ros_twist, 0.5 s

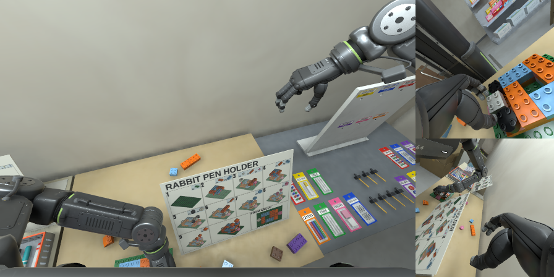R 449 -219 423, 0 0 -100, 6 100 0, 51, tips 13 8 105, 20 71 105, 6 71 105, -8 34 55, -18 33 50. L 122 133 50, -2 1 -100, 94 35 -2, 37, tips 13 -13 104, 20 -63 105, 5 -62 105, -8 -35 54, -19 -34 49. Base. Head 0 52. Camera 129 -1 702, 62 0 -78, 0 -100 0

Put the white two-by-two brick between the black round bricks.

right_twist: {linear: {x: 0.000, y: 0.000, z: 0.000}, angular: {x: 0.00, y: 0.00, z: 0.00}}
right_gripper: {position: 0.052}
right_thumb: {thumb_x: 0.000, thumb_y: 0.000, thumb_z: 0.000}
right_index: {index_x: 0.000, index_y: 0.000, index_z: 0.000}
right_middle: {middle_x: 0.000, middle_y: 0.000, middle_z: 0.000}
right_ring: {ring_x: 0.000, ring_y: 0.000, ring_z: 0.000}
right_little: {little_x: 0.000, little_y: 0.000, little_z: 0.000}
left_twist: {linear: {x: 0.005, y: -0.025, z: -0.001}, angular: {x: 0.00, y: 0.00, z: 0.00}}
left_gripper: {position: 0.029}
left_thumb: {thumb_x: -0.003, thumb_y: -0.011, thumb_z: 0.001}
left_index: {index_x: 0.000, index_y: 0.011, index_z: 0.000}
left_middle: {middle_x: 0.000, middle_y: 0.010, middle_z: 0.000}
left_ring: {ring_x: 0.000, ring_y: 0.004, ring_z: 0.004}
left_little: {little_x: 0.002, little_y: 0.002, little_z: 0.003}
cmd_vel: {linear: {x: 0.000, y: 0.000}, angular: {z: 0.000}}
head: {pan: 0.00, tilt: 0.00}
